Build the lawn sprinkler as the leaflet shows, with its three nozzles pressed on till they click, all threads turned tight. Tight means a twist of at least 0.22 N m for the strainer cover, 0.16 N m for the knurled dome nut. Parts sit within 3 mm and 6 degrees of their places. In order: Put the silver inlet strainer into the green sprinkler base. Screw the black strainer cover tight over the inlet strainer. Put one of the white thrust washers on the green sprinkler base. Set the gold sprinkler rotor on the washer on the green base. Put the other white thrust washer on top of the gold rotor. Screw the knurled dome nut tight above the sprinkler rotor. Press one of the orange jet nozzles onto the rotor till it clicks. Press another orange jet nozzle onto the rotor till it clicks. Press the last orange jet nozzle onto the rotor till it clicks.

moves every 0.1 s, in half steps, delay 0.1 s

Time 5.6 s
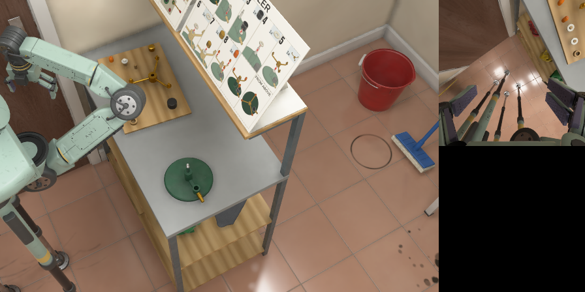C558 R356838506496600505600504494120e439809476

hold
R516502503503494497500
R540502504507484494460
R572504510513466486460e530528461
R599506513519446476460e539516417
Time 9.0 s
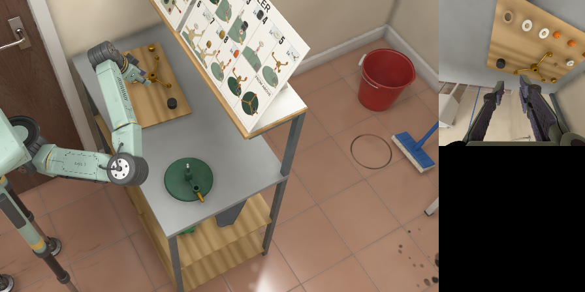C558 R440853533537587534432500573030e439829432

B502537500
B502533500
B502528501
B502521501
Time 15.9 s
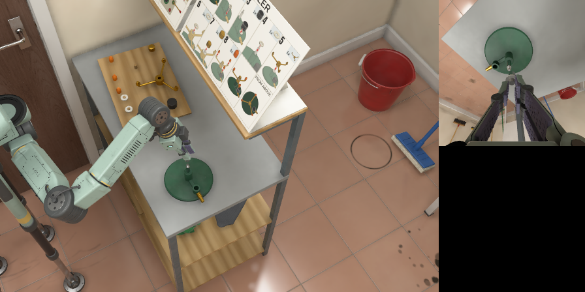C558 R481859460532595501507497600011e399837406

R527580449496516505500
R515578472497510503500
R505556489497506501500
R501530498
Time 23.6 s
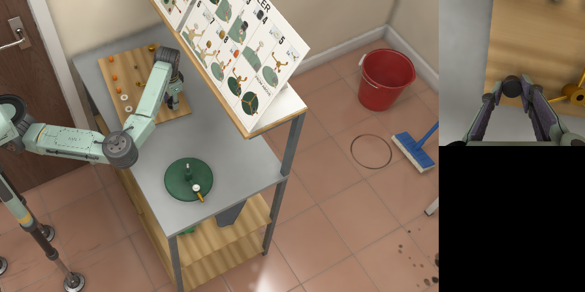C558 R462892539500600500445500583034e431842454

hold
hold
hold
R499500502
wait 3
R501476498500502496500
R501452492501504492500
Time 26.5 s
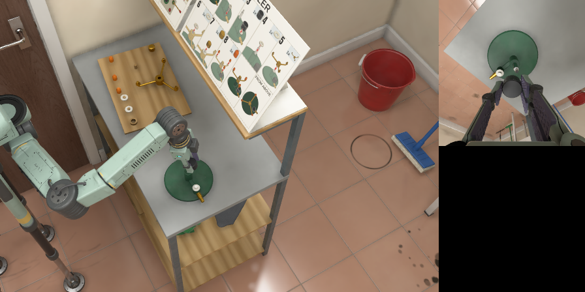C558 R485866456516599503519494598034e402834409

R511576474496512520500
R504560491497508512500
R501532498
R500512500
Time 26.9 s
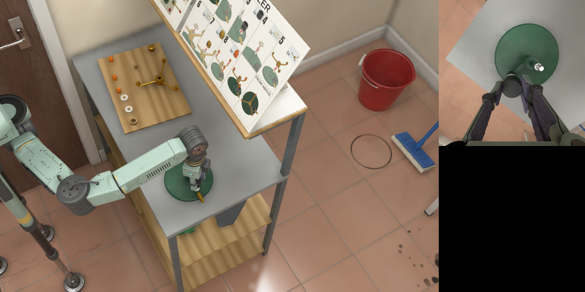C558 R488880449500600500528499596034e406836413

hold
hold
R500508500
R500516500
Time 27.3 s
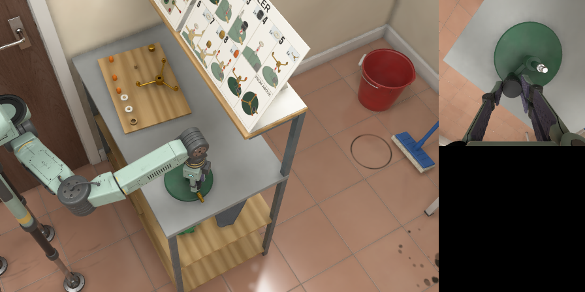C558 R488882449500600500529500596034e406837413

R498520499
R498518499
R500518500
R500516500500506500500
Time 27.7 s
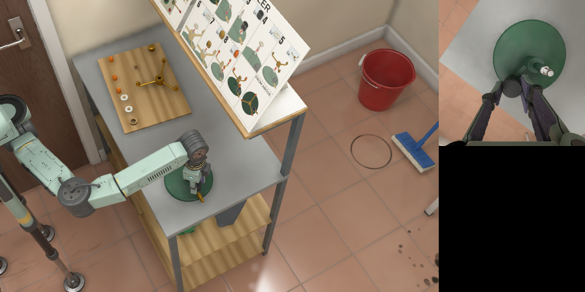C558 R488885449500600500529500596034e406839412

R500512500500544500500
R500512500499584502500
R500512500501608503500
R499506502502614501500
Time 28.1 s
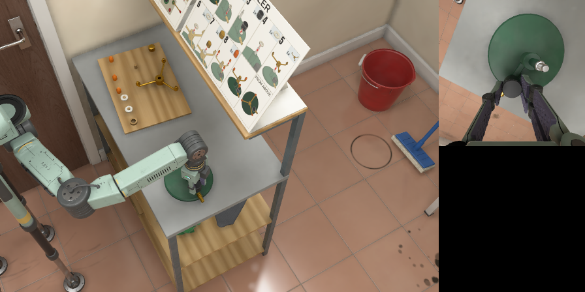C558 R488887449501600500554500584034e406839412

R499504502500614500500
R499504502500614500500
R499504502500612500500
R500504500500614500500
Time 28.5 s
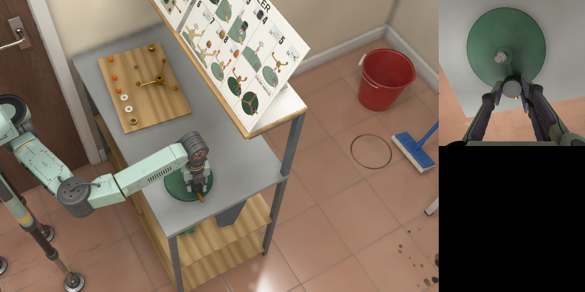C558 R488887449500600500596500529034e406837412

R502504501500616500500
R502504501500608500500
R502504501501582498500
R502504501501556498500
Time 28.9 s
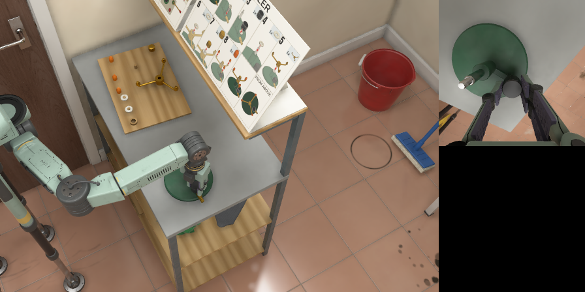C558 R487887449500600500588500452034e406836412

R502504501500542500500
R502504501500538500500
R502504501500538500500
R502504501500544500500
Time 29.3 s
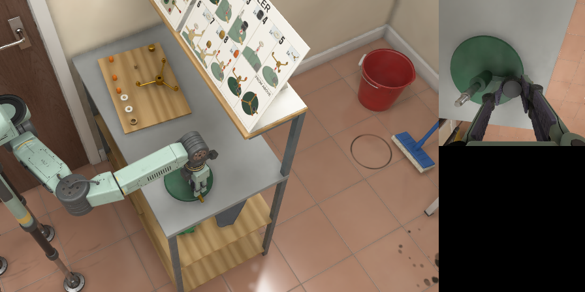C558 R487887449500600500560500420034e406835412

R502504501500568500500
R502504501500590500500
R502504501500580500500
R502504501500556500500
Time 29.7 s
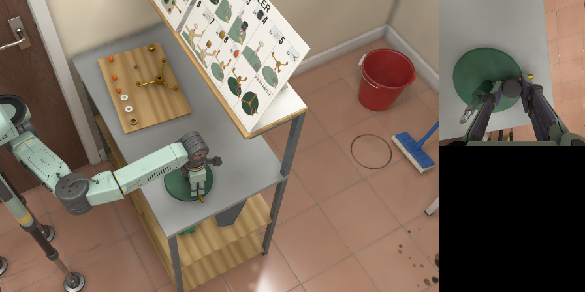C558 R487887449500600500527500404034e405833412

R502502501500540500500
R502502501500538500500
R502502501500538500500e500502500
R502502501500544500500
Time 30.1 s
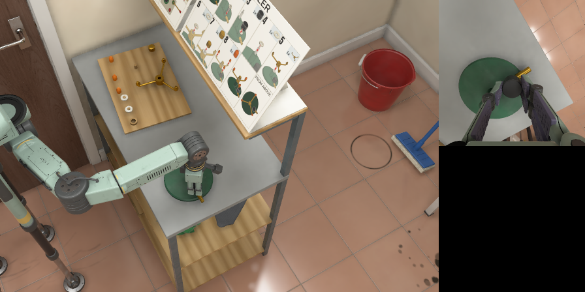C558 R487887449500600500485500401034e405832413

R502502501500568500500
R503502499500594500500
R503502499500610500500
R501502498500614500500
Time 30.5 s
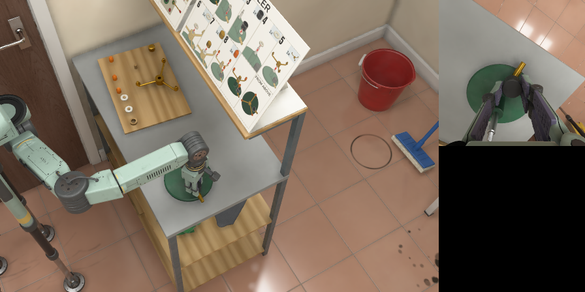C558 R488887449500600500451500413034e405831413

R501502498500612500500
R501502498500614500500
R500502500500612500500
R500502500500604500500e499492502
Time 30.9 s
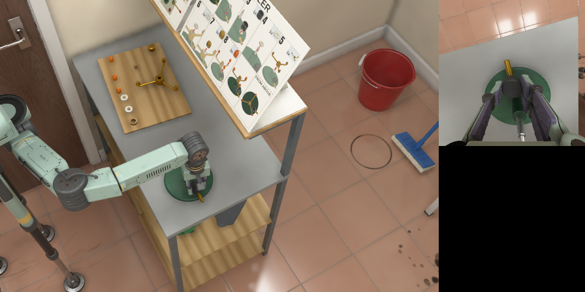C558 R488887449500600500401500484034e405828413

R500502500500568500500
hold
R500502500500504500500
hold
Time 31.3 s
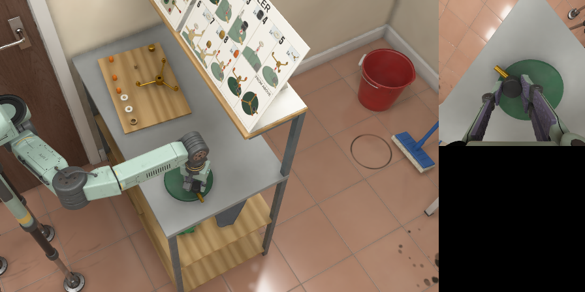C558 R488887449500600500406500533034e405827414

R500502500500500500510
R500502500500500500509
hold
hold
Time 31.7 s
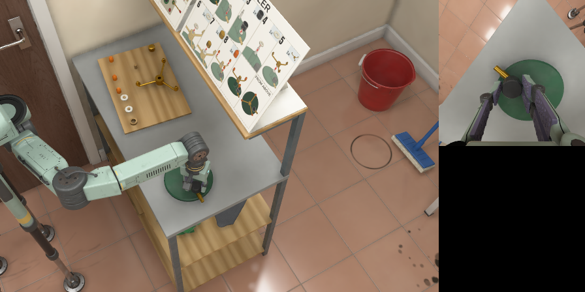C558 R488888449500600500406500533042e405827414

R500500500500494500500
R500498500500456500500
R500498500500416500500
R500498500500392500500
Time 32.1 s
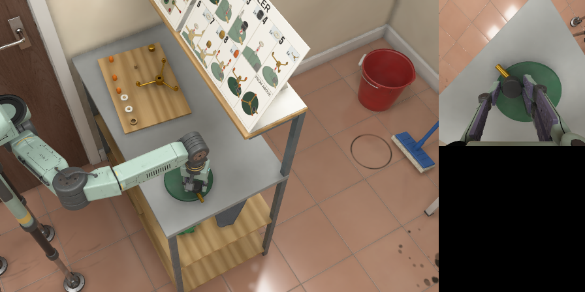C558 R488887449500600500401500514043e405827414

R500500500500388500500
R500500500500386500500
R500500500500388500500
R500500500500386500500
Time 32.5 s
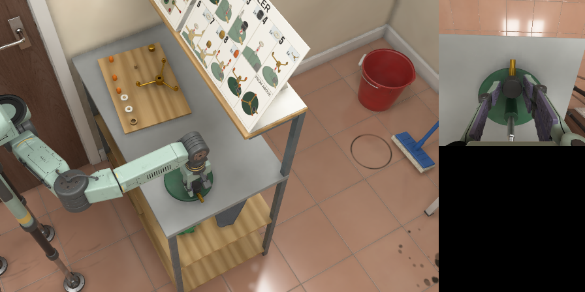C558 R488887449500600500420500440043e405830413

R500500500500388500500
R500500500500388500500
R500500500501388498500
R500500500500388500500
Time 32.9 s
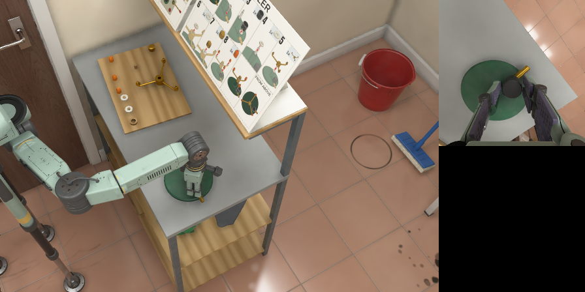C558 R488887449500600500477500403043e405833413

R500500500500388500500
R500500500500388500500
R498502499500390500500
R500500500500390500500
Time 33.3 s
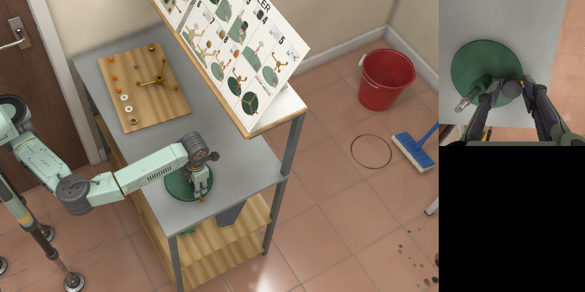C558 R488887449500600500562500422043e406835412

R500500500500390500500
R500500500500388500500
R500500500500388500500
R500500500500386500500
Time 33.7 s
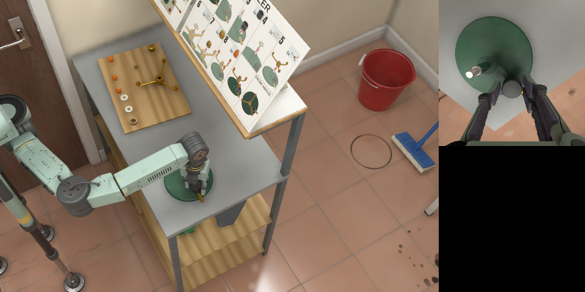C558 R488887449500600500598500478043e406837412

R500500500500386500500
R500500500500388500500
R500500500500388500500
R500500500500388500500
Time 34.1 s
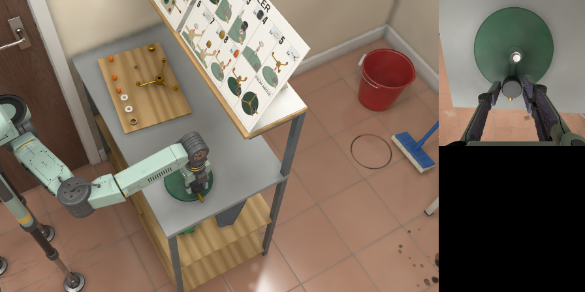C558 R488887449500600500578500562043e406838412

R500500500500394500500
R500500500500432500500
R500502500500470500500
hold
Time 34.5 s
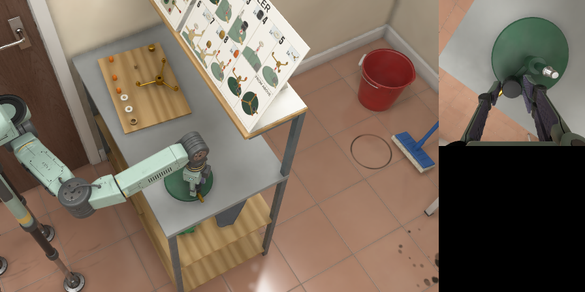C558 R488887449500600500529500596043e406839412

R500500500500500500480
hold
hold
hold
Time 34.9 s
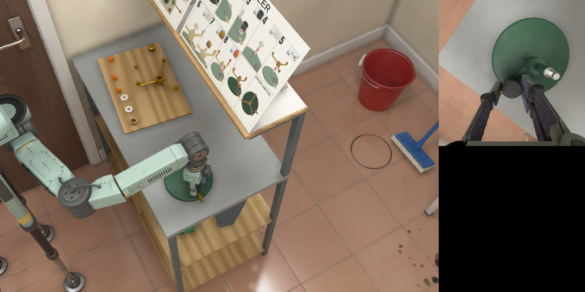C558 R488887449500600500528500596038e406839412

hold
hold
R500500500500508500500
R500500500500544500500
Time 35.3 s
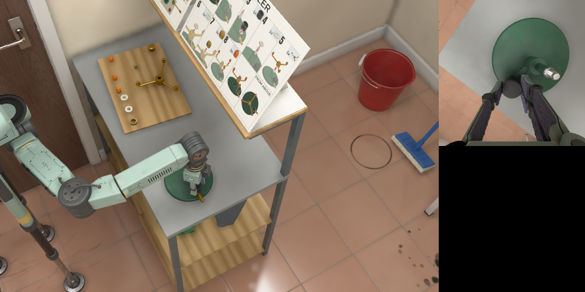C558 R487887449500600500529500596034e406839412

R500500500500586500500
R500500500500608500500e502498501
R500500500500610500500
R500500500500612500500
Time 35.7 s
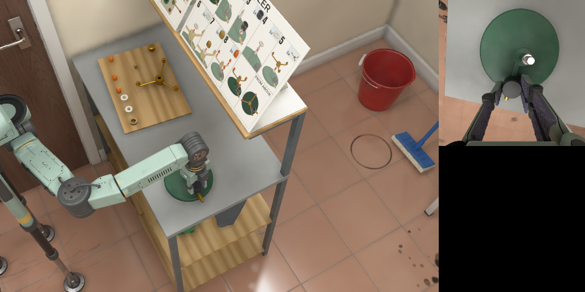C558 R487887449500600500570500571034e406839412

R500500500500612500500
R500500500500612500500
R500500500500612500500
R500500500500610500500
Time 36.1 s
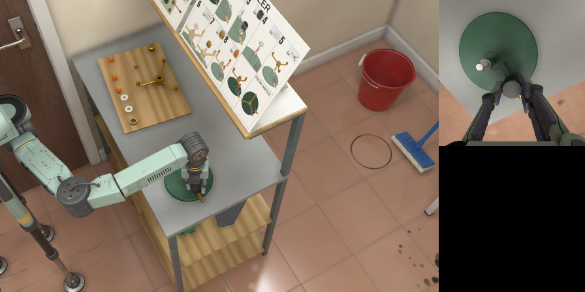C558 R488887449500600500599500490034e406837412

R500500500500612500500
R500500500500612500500
R500500500500614500500
R500500500500614500500e500498500
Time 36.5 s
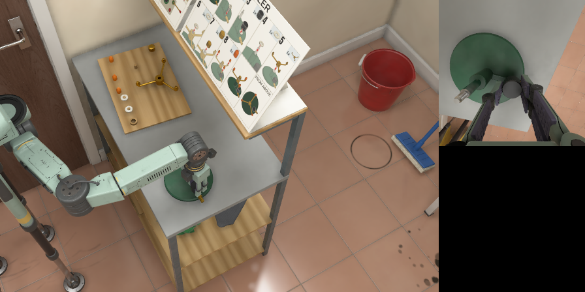C558 R488887449500600500563500422034e405835412

R500500500500612500500
R500500500500614500500
R500500500500614500500
R500500500500612500500
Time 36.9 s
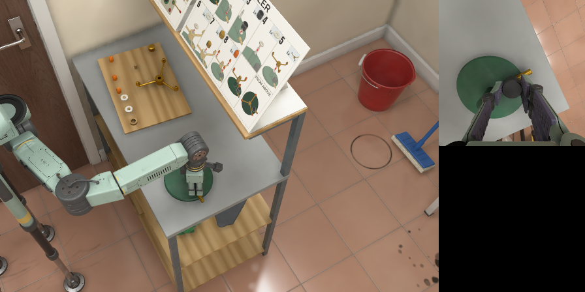C558 R488887449500600500498500400034e405834412

R500500500500612500500
R500500500500614500500
R500500500500614500500
R500500500500614500500
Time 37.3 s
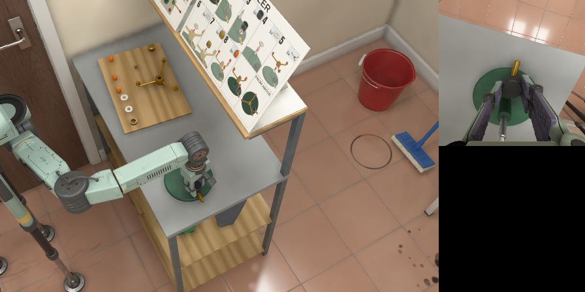C558 R488888449500600500421500439034e405831413

R500500500501610498500
R500500500501612498500
R500500500500604500500
R500500500500568500500
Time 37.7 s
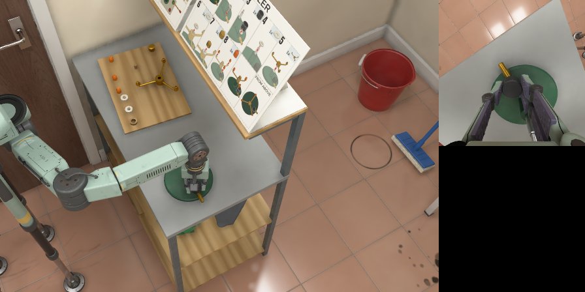C558 R488888449500600500401500513034e405828413

R500500500501528498500
hold
hold
R502500501500500500510
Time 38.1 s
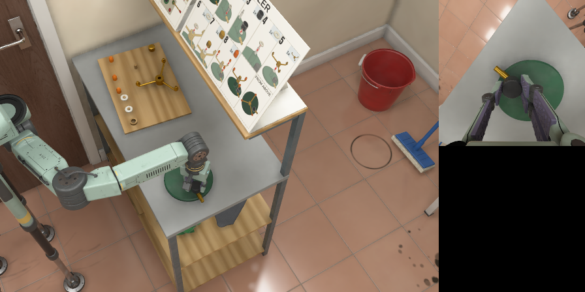C558 R488888449500600500406500533034e404827414

R502500501500500500509
hold
hold
R498500499500492500500
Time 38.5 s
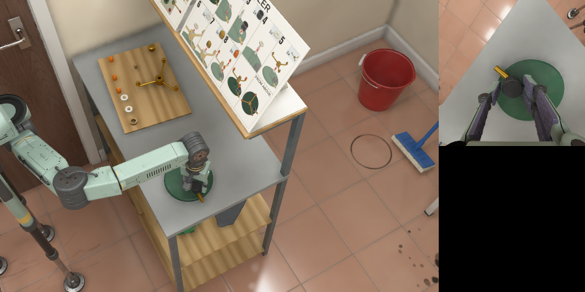C558 R488888449500600500406500533043e405827414

R500500500500456500500
R500500500500416500500
R500500500500392500500
R500500500500388500500
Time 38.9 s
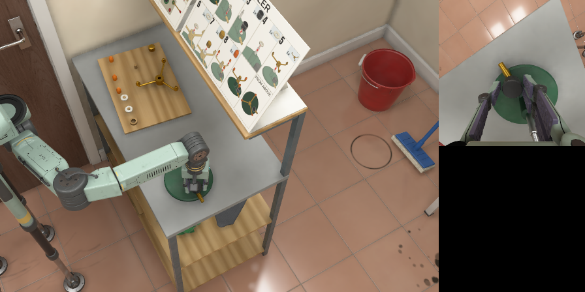C558 R488888449500600500400500495043e405828413

R500500500500386500500
R500500500500388500500
R500500500500386500500
R499502502500388500500
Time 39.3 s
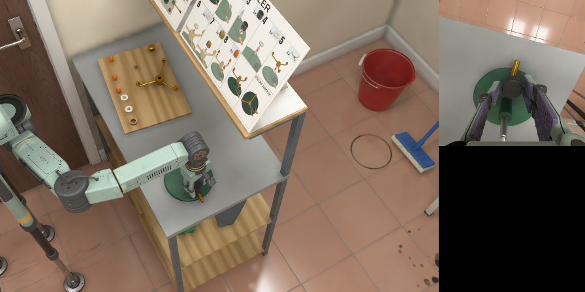C558 R488887449500600500433500425043e405831413

R500502500500388500500
R500500500500388500500
R500498500500390500500
R500500500500388500500
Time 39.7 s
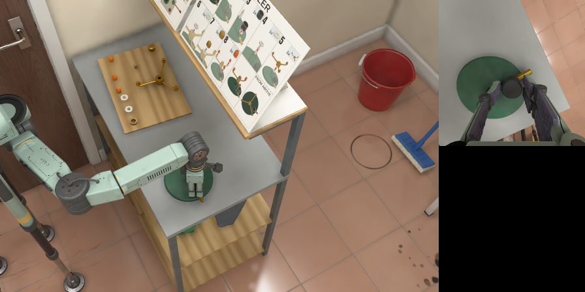C558 R488888449500600500507500400043e405833412

R500500500500388500500e501516498
R500500500500388500500
R498500499500388500500
R498500499500388500500
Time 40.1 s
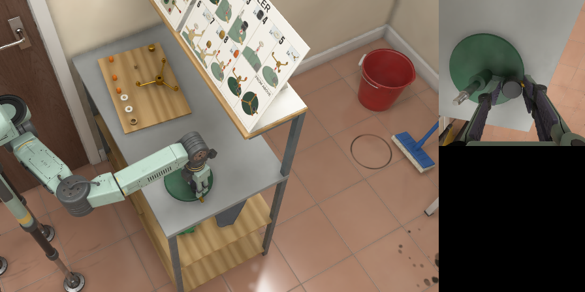C558 R488888449500600500569500427043e406836412

R500500500500388500500
R500500500500386500500
R500500500500388500500
R500500500500386500500
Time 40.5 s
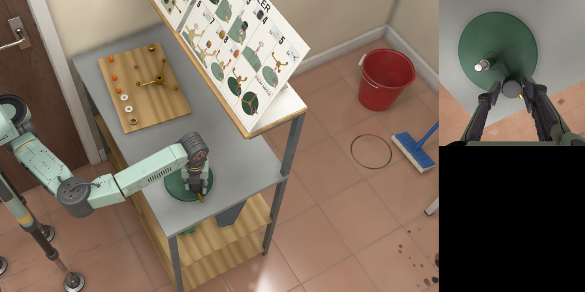C558 R487888449500600500600500509043e406838412

R500500500500388500500
R500500500500388500500
R501500498498388499500
R500500500498396499500
